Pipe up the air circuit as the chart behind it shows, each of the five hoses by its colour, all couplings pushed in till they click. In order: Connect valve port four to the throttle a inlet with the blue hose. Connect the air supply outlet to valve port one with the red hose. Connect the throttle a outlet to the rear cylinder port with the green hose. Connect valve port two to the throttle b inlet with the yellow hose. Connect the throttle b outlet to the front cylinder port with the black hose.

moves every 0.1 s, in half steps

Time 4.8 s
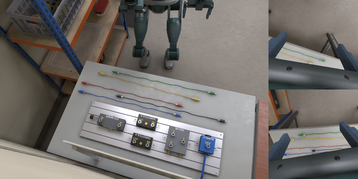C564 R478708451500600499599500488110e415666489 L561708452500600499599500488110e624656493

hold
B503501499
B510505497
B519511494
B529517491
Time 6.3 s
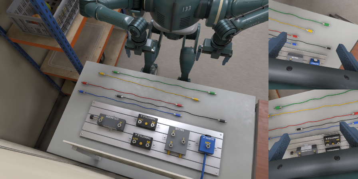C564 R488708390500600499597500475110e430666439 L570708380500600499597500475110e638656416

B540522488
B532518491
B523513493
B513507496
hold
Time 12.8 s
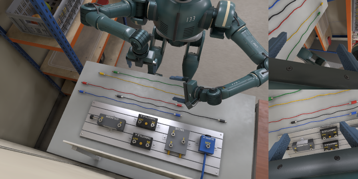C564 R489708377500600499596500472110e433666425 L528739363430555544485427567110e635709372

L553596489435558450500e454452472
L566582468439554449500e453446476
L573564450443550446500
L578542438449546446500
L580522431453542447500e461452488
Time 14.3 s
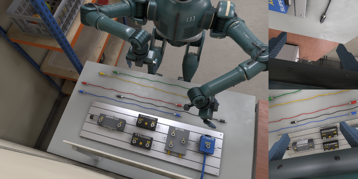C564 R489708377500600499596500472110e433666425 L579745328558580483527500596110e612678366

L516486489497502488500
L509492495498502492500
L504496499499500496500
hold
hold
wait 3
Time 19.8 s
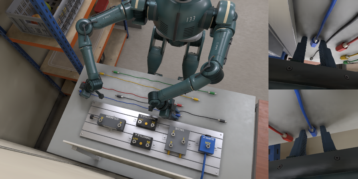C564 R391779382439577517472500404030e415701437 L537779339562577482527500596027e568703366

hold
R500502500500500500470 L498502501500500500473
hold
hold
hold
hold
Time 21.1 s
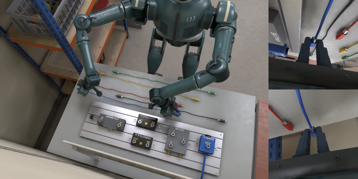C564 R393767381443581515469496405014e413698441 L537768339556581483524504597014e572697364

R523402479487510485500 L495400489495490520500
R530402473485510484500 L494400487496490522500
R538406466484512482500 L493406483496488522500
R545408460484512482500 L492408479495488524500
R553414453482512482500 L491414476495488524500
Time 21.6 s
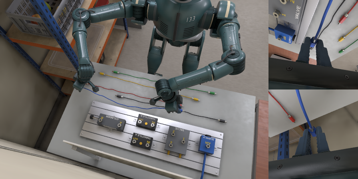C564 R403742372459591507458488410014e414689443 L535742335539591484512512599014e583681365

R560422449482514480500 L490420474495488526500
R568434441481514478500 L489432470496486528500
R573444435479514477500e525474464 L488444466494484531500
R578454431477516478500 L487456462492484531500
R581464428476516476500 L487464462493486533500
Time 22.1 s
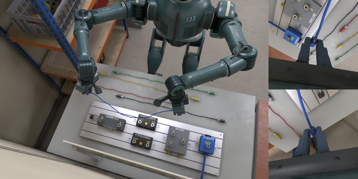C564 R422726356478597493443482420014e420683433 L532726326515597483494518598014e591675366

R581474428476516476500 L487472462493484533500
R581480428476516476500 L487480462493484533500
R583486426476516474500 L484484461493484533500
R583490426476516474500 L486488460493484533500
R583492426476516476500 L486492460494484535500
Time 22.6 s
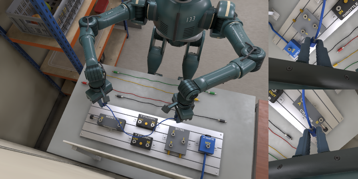C564 R444721336498597474428481434014e427683423 L528721316488596477474519595014e599677365

R584494425476516476500 L488494460492486536500
R583498426476516476500 L488498460491486534500
R581504426474516476500e526512469 L486502460493484533500
R581510426474514476500e527514471 L486510460493484533500
R581516428476514474500 L488516460493484533500
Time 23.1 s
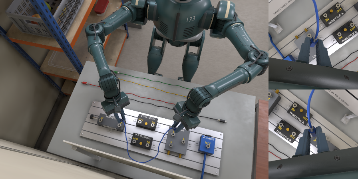C564 R466722316514587453415486448014e435686413 L525722305463587467455515588014e606683364

R581528428476516476500 L489526462493486533500
R577540430476516476500 L489536462493486533500
R571554436477514478500 L489550464494486531500
R562564442480514481500 L490562467493488527500e516542497
R554578451483512484500 L494574473495488524500
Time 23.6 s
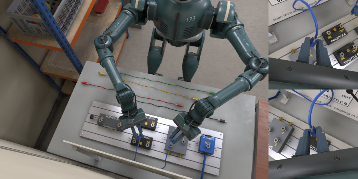C564 R485735299523572435407496463014e444696405 L522735295446572456442505581014e612694363

R546584459483508486500 L496582478495490520500
R531584470487506491500 L496580485498494515500
R519576480492506494500 L497572488499496511500
R513562488494504495500 L498556492498496507500
R507546494 L499542496
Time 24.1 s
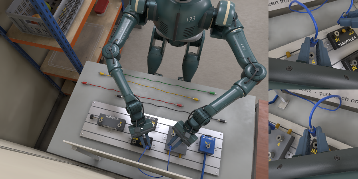C564 R492754292525565428405500468014e451709401 L521753291441564452437500578014e613706363

R501526498 L499522498
L500510500500500500500
hold
hold
hold
R499502511 L505500509
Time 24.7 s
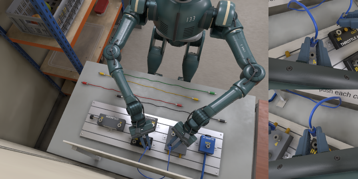C564 R492756292525565428405500468014e452711401 L521756291441564452437500578014e612707363

R498504521 L510504520
R497506526 L512508521
R498508523 L509510518
R500512513 L505514511
R499514504 L503516503
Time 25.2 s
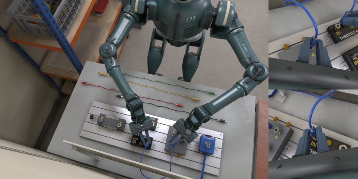C564 R492758297525565428405500468014e447711404 L524758296441564452437500578014e617708364

R500516500 L500516500
R500516500 L500514500
R500514500 L500514500e498502501
R500514500 L500514500e498502501
R501516502 L502516499e498500499
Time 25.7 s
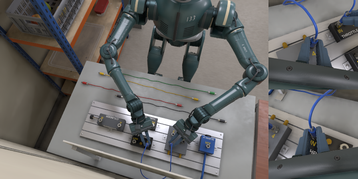C564 R492762297525564427405500468014e447712404 L524761296440564451437500578014e616709364

R501518502502500499500 L502518501e500504500
R501518502 L502518501
hold
hold
hold
R501520502 L502520501
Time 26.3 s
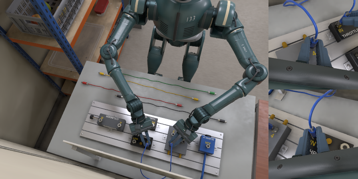C564 R492762297525563427405500468014e447713404 L524762296440563451437500578014e616709364

R499526504 L502526501
R499532504 L503532503
R500538506 L505536503
R500538506 L505538503
R500538506 L505538503
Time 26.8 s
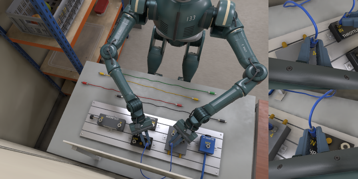C564 R492764297525562425405500468015e447715404 L524763296439561450437501578014e617711364

R499524504 L503526503
R499516504 L502516501
R501508502 L502508501
R501500502 L502500499
R501498502 L500498500
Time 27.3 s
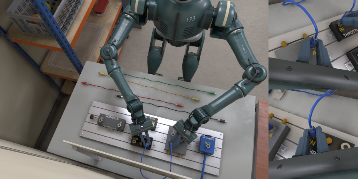C564 R492764297525564427405500468014e447714404 L524763296440563451437500578014e616710364

R501496502 L500496500
hold
hold
hold
R501496502500500500516 L502496501500500500516
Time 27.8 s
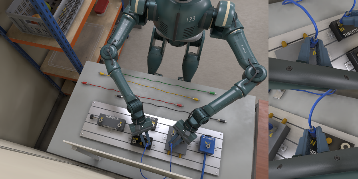C564 R492764297525564428405500468015e447714404 L524763296441564452437500578015e616710364

hold
L501498502
hold
R495494510 L506494507
R487480527502498501500e469476515 L518482518499502498500
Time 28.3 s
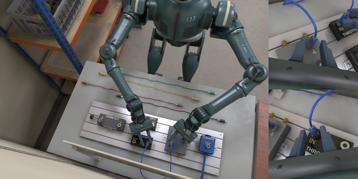C564 R491762299525565428405500468030e446713404 L525762297441565452437500578030e617709364

R472470548506496507500 L528470531502504491500
R459464566512492511500 L531468543504508484500
R446468578517488516500 L527468550504510478500
R439474582521486521500 L522476554506514471500
R434480582524484524500 L516482554507516467500e498456501
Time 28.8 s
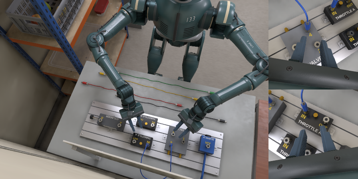C564 R478754318521576439409492459030e431703414 L532754309450576459445508583030e624701366

R433484578524484524500 L511486551507516467500e489458497
R434488573524484524500 L508490548507516467500e477462494
R433494572524484526500 L507494546508516464500e473470493
R435494569526482526500 L507494544506516465500e469474492
R436494565526482524500 L502492541507516467500e462470492
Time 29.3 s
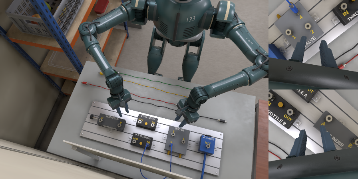C564 R461751337509591460420483443030e423695425 L534751322471591470462518591030e619692365

R436496565524484524500 L502496541507516467500
R435496563524484526500 L503498539507514467500
R435496563524484526500 L502498537507514467500
R435498563526484526500 L500498537507516467500
R435500563526484524500 L500500537507516467500
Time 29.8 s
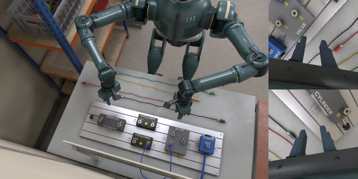C564 R443750354492598481433480428030e419691432 L534750332497598479482520596030e608685364

R435502563524484524500e490482524 L501504539507516467500
R434504561524484524500e490486524 L500506537507516467500
R436506560524484526500e490490524 L500506537507516467500
R434510561524484526500 L502510537507516467500
R436512560524484524500 L502514537507514467500
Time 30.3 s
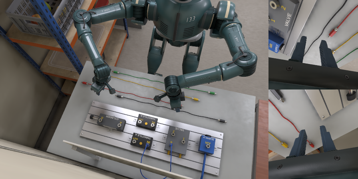C564 R426752371471596499450484415030e416688439 L534752342524596484502516599030e594683363

R434514561524484524500 L500516537505514467500
R434520561524484524500 L500520537505516467500
R436524560524484524500 L500526535507516467500
R436530560522486525500 L500532535507514467500
R441532555521486523500 L499534534506514469500
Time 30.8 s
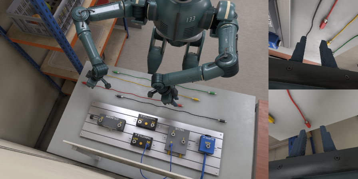C564 R409758387449585513465493407030e412690446 L534759352550585484519507598030e578685364

R448532549519488522500 L500534529505514474500
R459530539515490516500 L500532523504510478500
R469528530512492513500 L501528516503508482500
R480518518509494508500 L499518511503506489500
R492508509 L499508504501502496500
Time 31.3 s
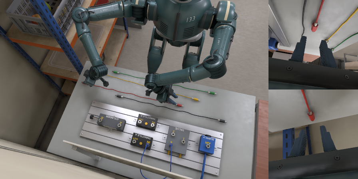C564 R400765395438577518473501404030e411694450 L534765357562576482528500596030e568691366

L501502502
R500500500
hold
R496506499 L505506496
R488514503498502501500 L519514492
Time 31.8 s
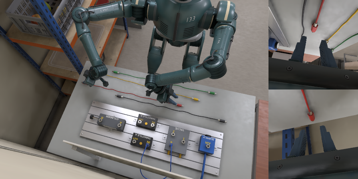C564 R400766395438577518473500404030e411694450 L535766356562577482528500596030e568692366

R481526506e496518507 L527526492
R477536507 L527536492502498499500
R479542506 L521542494
R487544504 L515544494
R494538502e499520498 L508538498
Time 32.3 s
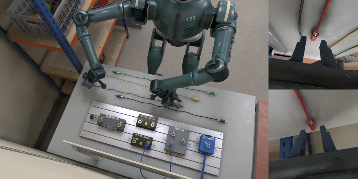C564 R395776397438577518472500404030e410698450 L541777355562577483527499596030e571696365

R498528501e499522498 L502528499
R500516500e499514502 L500516500
R500506500
hold
hold
R500502500500500500470 L500504500501500502470
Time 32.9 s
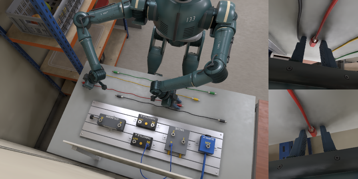C564 R395779397438577518472500404030e410701450 L541779355562577483527500596030e571699365

hold
hold
hold
hold
hold
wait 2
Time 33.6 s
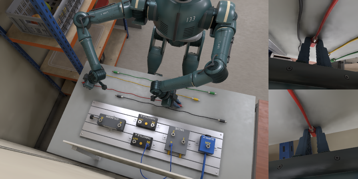C564 R395779397438577518472500404014e410701450 L541779354561577483527500596014e571699365

R499480498497502497500 L501480502499498502500
R503454497494504493500 L500456500498496507500
R512426492491506490500 L501428496498494513500
R519412486488508489500 L502412491499492517500
R529406479487510485500 L502406487497490520500
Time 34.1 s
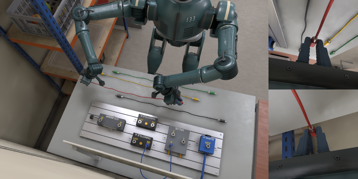C564 R398762394445583514467494406014e409697455 L541763353553583484522505597014e578689364

R538408474487510485500 L506406484495490520500e553438503
R547412468485510486500 L509412481495490520500e554442507
R555416461485510484500 L510416476495490520500
R560422457485510484500 L511422472495488520500
R566428454485510484500 L510426470496488522500
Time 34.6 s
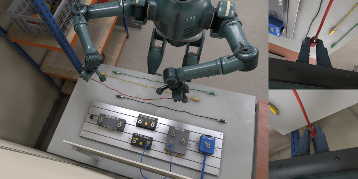C564 R412740385459591506457487410014e410690453 L543740347538591485510512599014e593676365

R573436452485512484500 L511436468496490522500
R579444448484512482500e519470457 L515444466497490524500
R581456443484512482500e522472454 L517454464495488524500
R585462440482512480500e524476453 L516462462493488525500
R588470439482512480500 L515470460495488524500
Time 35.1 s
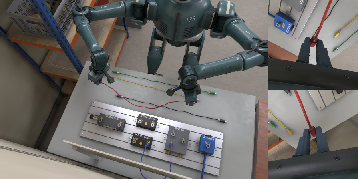C564 R434727370476597495445482418014e416683441 L547727338518597483497518598014e608672368

R590474438482512480500 L515474458495488526500
R590480436480512481500 L515478458495488526500
R590484436480512481500 L517482460495488526500
R590488438482512480500 L517486460493488527500
R592488436482512480500 L517490458493488527500
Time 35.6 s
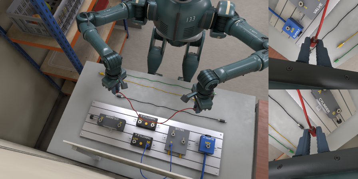C564 R458722353492598481433480429014e424681428 L552722327496598479481520596014e620675370

R592490436482512480500 L517492458495488524500
R592494436479512479500e536496458 L517494458495486524500
R592496436479512479500 L519494457493486527500
R592498436480512481500 L519496459493488527500
R592500436482512480500 L517500460495488526500
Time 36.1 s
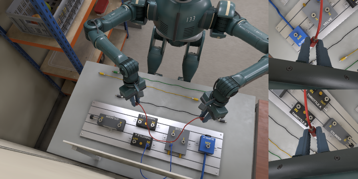C564 R483720335506593464422482440014e434681416 L557721316476593472465518592014e630680373

R590502436482512480500 L517502458495488526500
R588506437480512481500 L519506457495488526500
R590510436480512481500 L519508457493488527500
R588516437480512481500 L517514458493488527500
R586522437480512481500 L517520460495488524500
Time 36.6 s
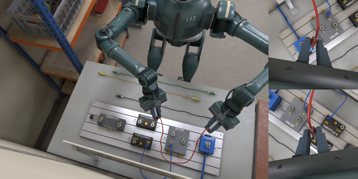C564 R507723318517583448413488452014e448685404 L562723304458583464451512586014e637687375

R584530438480512483500 L517528460495488524500
R582536439482512482500 L518536461495490524500
R577546444482512482500 L518546461495490524500e517528508
R570556448483510484500 L517554464496490522500
R564568454483508486500 L514564471495490520500
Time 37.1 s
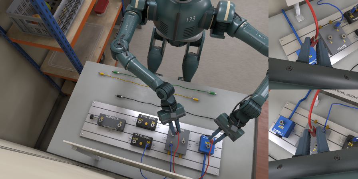C564 R528735303524571434407496463014e464695396 L566735294445571456441504581014e642695377

R555576459486508489500 L514572475496492516500
R541576469489506491500 L511570480498494513500
R527570480492504494500 L506562486498496509500
R514556485494504495500 L504552491498496507500
R510542491 L501540496
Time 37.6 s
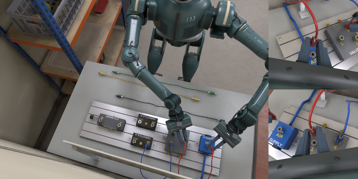C564 R537752297525565428405500467014e475707394 L568752290441565452437500578014e643705377

R503524497 L501522498
hold
hold
hold
hold
R500502508e494492500 L501502512
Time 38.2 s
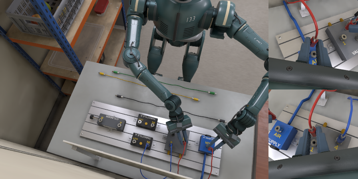C564 R537755296525565428405500467014e476709394 L568754290441565452437500578014e642706377

R503504516 L504504522
R505508517 L507508523
R504512515 L506510519
R500516508 L501514512
R501516504 L502516506
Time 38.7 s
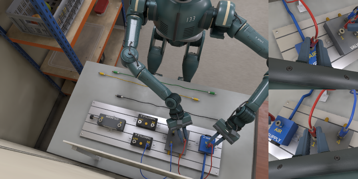C564 R538757300525564428405500467014e474709394 L569756294441565452437500578014e646706380

R500516500 L501516502
R500516500 L500514500
R500514500 L499512498
R500514500 L500514500
R500518500 L501518502
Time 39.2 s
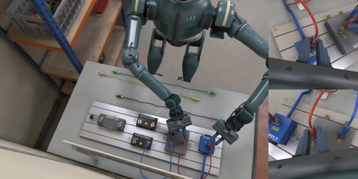C564 R538760300525564427406500467014e474711394 L569759294441564451437501578014e645707380

R498520501 L501520502
L501520502
hold
hold
hold
R498520501 L501522502
